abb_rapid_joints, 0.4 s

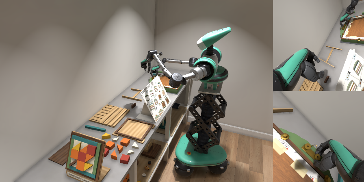R joints 52 38 -41 62 54 -55 -3, 651 -312 74, 0 0 -100, 98 21 0, 18, tips 14 31 124, 23 63 124, 6 63 124, -10 40 62, -21 39 56. L joints 77 58 -49 98 84 -81 1, 532 237 350, 0 0 -100, -82 57 0, 20, tips 15 -22 124, 15 -71 125, 6 -43 74, -10 -41 66, -21 -39 60. Torso joints 304. Base. Camera -193 2071 1089, 37 -82 -43, -91 -41 0
T_ROB_R: MoveAbsJ [52.2,37.6,-40.6,62.5,54.4,-54.8,-2.6], vmax, fine, tool0;
T_ROB_R: g_MoveTo 17.7;
T_ROB_R: Set_thumb [14.2,30.7,123.7];
T_ROB_R: Set_index [23.3,63.4,124.5];
T_ROB_R: Set_middle [6.4,63.4,124.3];
T_ROB_R: Set_ring [-9.7,40.3,61.8];
T_ROB_R: Set_little [-20.6,39.1,56.3];
T_ROB_L: MoveAbsJ [77.3,57.7,-48.5,98.3,83.8,-81.1,1.3], vmax, fine, tool0;
T_ROB_L: g_MoveTo 19.8;
T_ROB_L: Set_thumb [15.2,-22.5,124.3];
T_ROB_L: Set_index [14.9,-71.2,125.5];
T_ROB_L: Set_middle [6.4,-43.4,74.0];
T_ROB_L: Set_ring [-9.9,-40.5,65.7];
T_ROB_L: Set_little [-21.0,-38.7,59.9];
Set_torso [304.2];
Set_base [0.0,0.0,0.0];

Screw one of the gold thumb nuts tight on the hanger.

T_ROB_R: MoveAbsJ [52.8,29.5,-42.3,65.2,17.8,-73.7,58.7], vmax, fine, tool0;
T_ROB_R: g_MoveTo 2.3;
T_ROB_R: Set_thumb [15.9,39.0,121.5];
T_ROB_R: Set_index [22.9,59.1,123.5];
T_ROB_R: Set_middle [6.4,59.0,123.2];
T_ROB_R: Set_ring [-9.6,40.8,57.9];
T_ROB_R: Set_little [-20.6,39.6,53.3];
T_ROB_L: MoveAbsJ [77.2,57.7,-48.6,98.2,83.7,-81.0,1.2], vmax, fine, tool0;
T_ROB_L: g_MoveTo 19.6;
T_ROB_L: Set_thumb [15.4,-22.8,124.3];
T_ROB_L: Set_index [14.8,-71.6,125.5];
T_ROB_L: Set_middle [6.4,-43.5,74.2];
T_ROB_L: Set_ring [-10.0,-40.6,65.0];
T_ROB_L: Set_little [-20.7,-38.6,60.0];
